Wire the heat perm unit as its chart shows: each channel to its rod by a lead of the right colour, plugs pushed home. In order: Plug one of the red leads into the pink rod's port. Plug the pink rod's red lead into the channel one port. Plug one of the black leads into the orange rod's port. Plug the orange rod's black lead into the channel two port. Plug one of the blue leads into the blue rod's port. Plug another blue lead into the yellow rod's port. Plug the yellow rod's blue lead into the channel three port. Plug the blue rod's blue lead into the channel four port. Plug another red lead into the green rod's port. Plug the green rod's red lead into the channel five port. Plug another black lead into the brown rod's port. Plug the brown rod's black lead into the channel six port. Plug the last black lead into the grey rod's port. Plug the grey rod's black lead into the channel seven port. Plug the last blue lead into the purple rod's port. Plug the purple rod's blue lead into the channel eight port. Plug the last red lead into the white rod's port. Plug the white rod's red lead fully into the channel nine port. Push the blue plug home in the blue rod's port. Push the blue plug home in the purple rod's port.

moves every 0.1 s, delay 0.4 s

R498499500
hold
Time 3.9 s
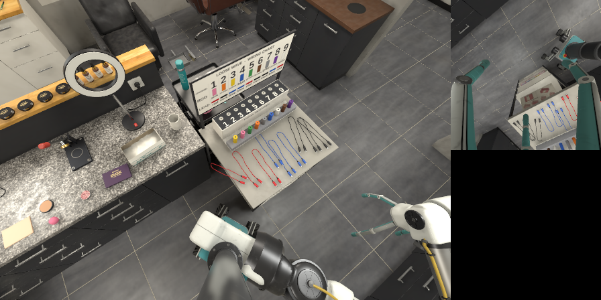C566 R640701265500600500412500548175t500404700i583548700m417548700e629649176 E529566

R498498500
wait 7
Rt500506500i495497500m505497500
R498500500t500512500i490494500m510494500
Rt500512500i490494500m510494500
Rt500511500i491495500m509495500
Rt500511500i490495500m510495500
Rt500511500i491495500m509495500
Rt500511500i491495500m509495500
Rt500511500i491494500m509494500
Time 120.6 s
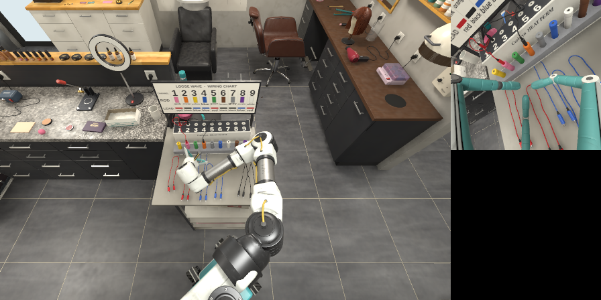C558 R451753393494574566541563434024t500482668i517509668m484509668e540676367 E458557

R523538463487499497500
R521533468489500497500
R514522478493500498500
R507511488496500499500
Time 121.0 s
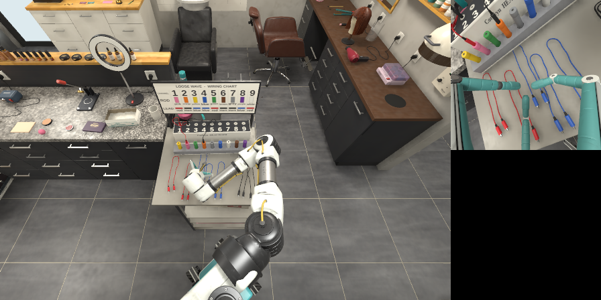C558 R459767378497583555545550426024t500482668i517509668m484509668e544680366 E458557

hold
hold
hold
hold
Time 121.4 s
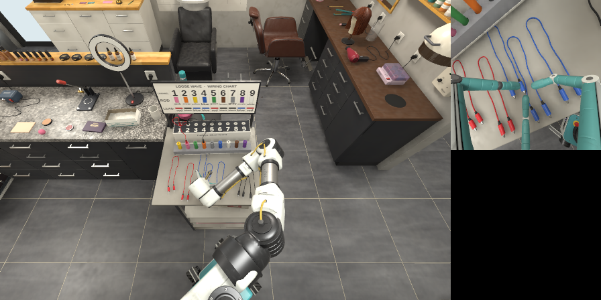C558 R467779366500590544547539420024t500482668i517509668m484509668e547684364 E458557

hold
R499505493493499500500
R499511488487498500500
R499516484481497500500
R499517483480496500500
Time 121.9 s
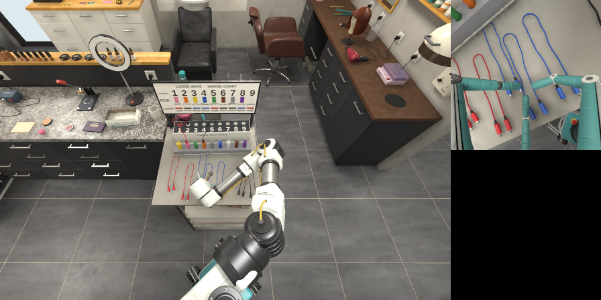C558 R467780365500591542547538420024t500482668i517509668m484509668e548684364 E458557

R499517483480496500500
R499518483481497500500
R499518487484498500500
R499517490488498500500t500503500i497499500m503499500e499499501
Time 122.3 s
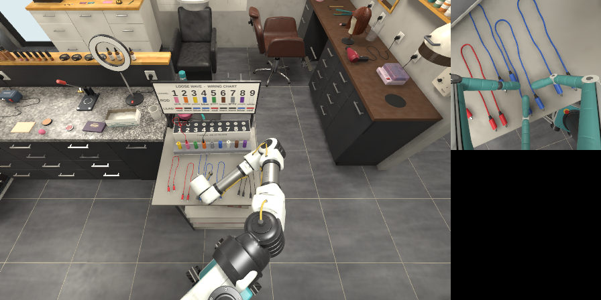C558 R467785361499596528549525416024t500482668i517509668m484509668e549683364 E458557

R499515493t500505500i495498500m505498500e498500501
R500512496496499500500t500505500
R500507497t500505500i496497500m504497500
Rt500505500i496497500m504497500
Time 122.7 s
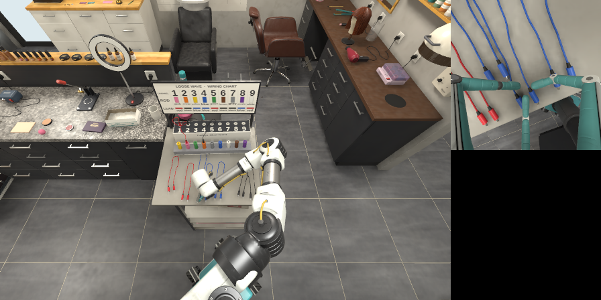C558 R467791355499600507552507415024t500482668i516509668m484509668e550682364 E458557

R500500498499500500500t500505500i500499500m499500500
R500499498499500499500t500505500i501501500m499501500
R500500499499500499500t500505500
R500499499499500499500t500505500
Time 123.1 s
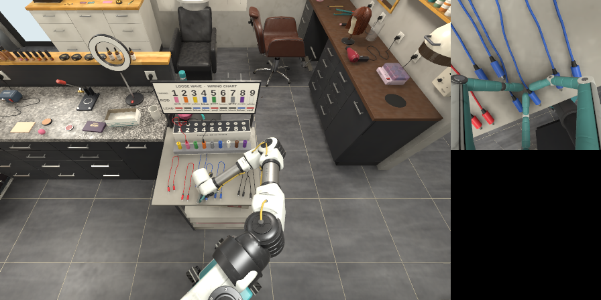C558 R467795353499600502553503415012t500489667i511506668m489506668e549682364 E458557

Rt500505501
Rt500504501
Rt500500499i498499499m502499499
Rt500502497i494496497m505497497
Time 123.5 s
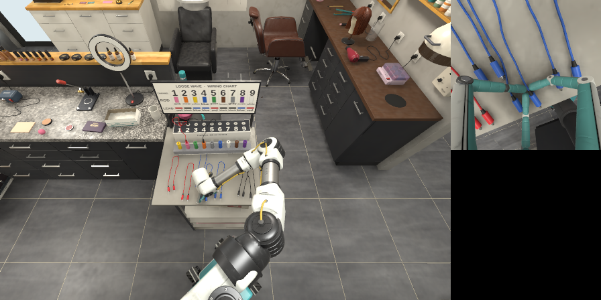C558 R467795353499600501553501415008t500496667i512507668m489506668e548682364 E458557

Rt500505496i492495496m508496496
Rt500506497i492495496m508496496
hold
R500499498t500504498i494496497m504497498
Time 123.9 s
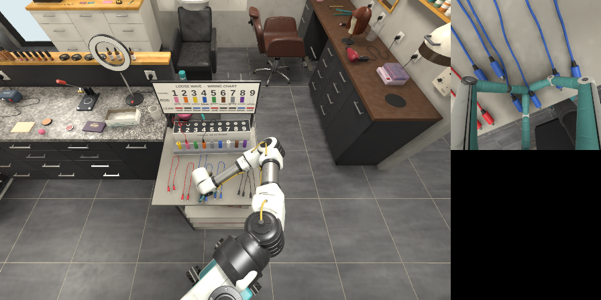C558 R467795353500600500553501415005t500499667i511507667m490506667e548682364 E458557

Rt500503499i497497499m502498500
Rt500502499i498498499m501499500
R500499499i497498499m502499499
hold
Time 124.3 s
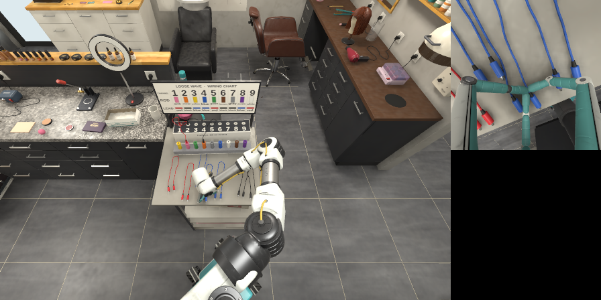C558 R467795353500600501553501415000t500499666i509506666m493504666e548682364 E458557

hold
hold
hold
R500486500t500503498i496497498m504498498
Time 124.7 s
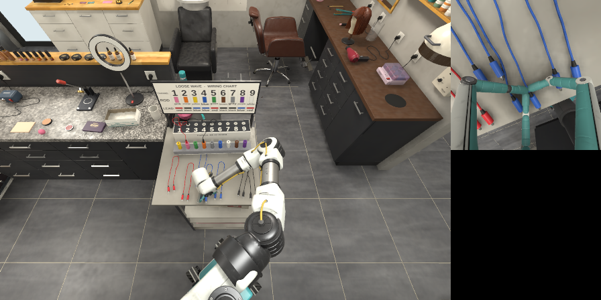C558 R467795353500600501553501415001t500499667i509506667m492505667e548682364 E458557

R501474503501500500500t500506497i493495496m506496496
R504463515506500501500m507496496
R507462529512500501500i493495496
R510463541517500501500
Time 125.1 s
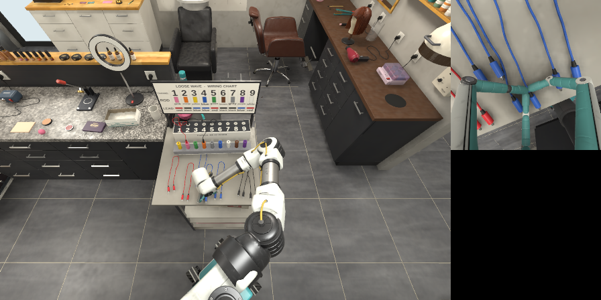C558 R467795353500600501553501415001t500499667i509506667m492505667e548682364 E458557

R511464548519500501500
R512464551521500501500i493495496
R512464552521500502500
R512464552522500502500
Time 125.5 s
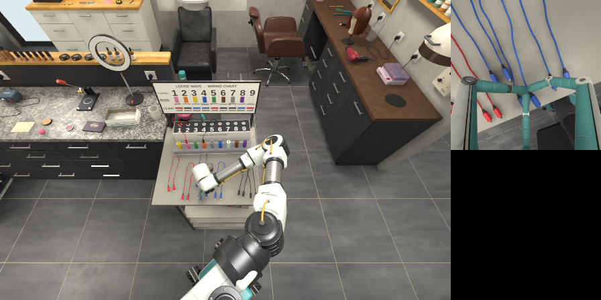C558 R468784360499600509553508415000t500500667i509506667m493504666e552678364 E458557

R513465552522500502500
R512467551523499501500
R511469550524499501500
R511473547525500502500t500507496i492494495m507496496e513495495
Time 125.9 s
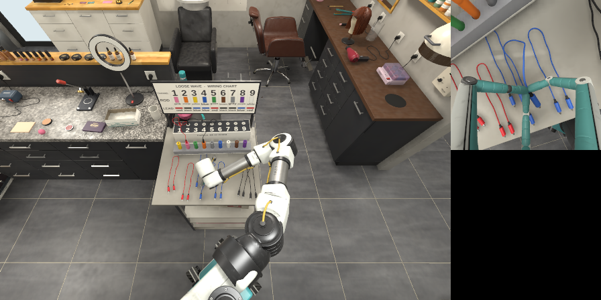C558 R472772379497595532552529420000t500500667i509506667m493504666e559673363 E458557

R510476544525500502500t500508495i490493494m509495495e511499495
R510478542525500502500t500506497i493495496m506496497e510502495
R509480541525500502500e507504496
R509481540525500502500
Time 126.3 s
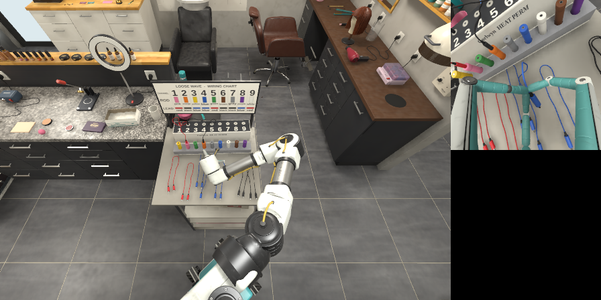C558 R476760399495583556552550431000t500500667i509506667m493504666e565671361 E458557

R508482541525499502500m507496496
R507485544524499502500
R506490547523499502500
R506497545519500502500
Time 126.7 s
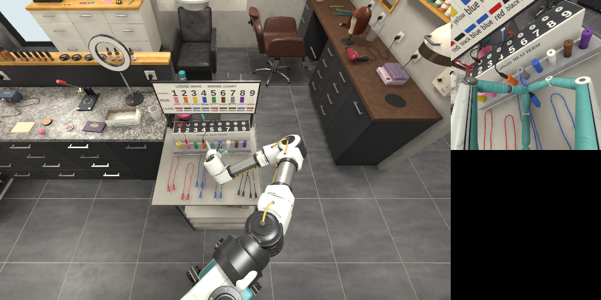C558 R479752416493564577551568448000t500500667i509506667m493504666e568671360 E458557

R507502540514500501500
R511505527508500501500
R515504516
R514502505
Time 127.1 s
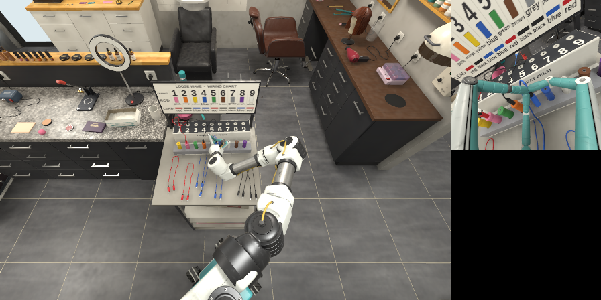C558 R481746433492540591549581469000t500500667i509506667m493505666e567674360 E458557

R508500501
hold
hold
hold
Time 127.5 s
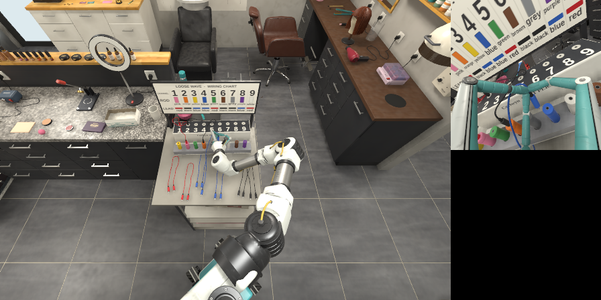C558 R486748442492531595549584476000t500500667i509506667m493505666e566676359 E458557

R500498498
hold
R501499498
R502501498
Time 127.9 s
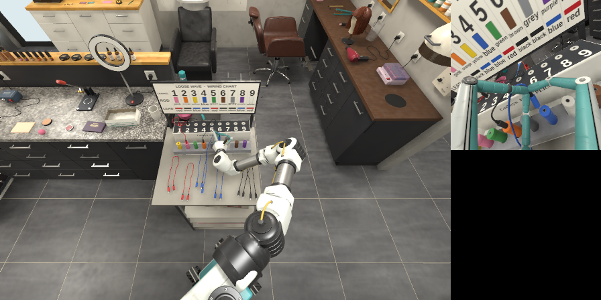C558 R487748442491531595548584477000t500500667i509506667m493505666e567676359 E458557

R504503497
R505504497
R504504497
R502504499
R500505500
R499506502
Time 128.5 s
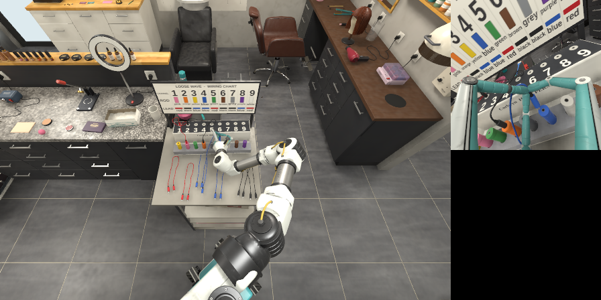C558 R487749442491531595548584477000t500500667i509506667m493505666e567676359 E458557

R498507502
R498507502
R498505500
R499502497501500499500
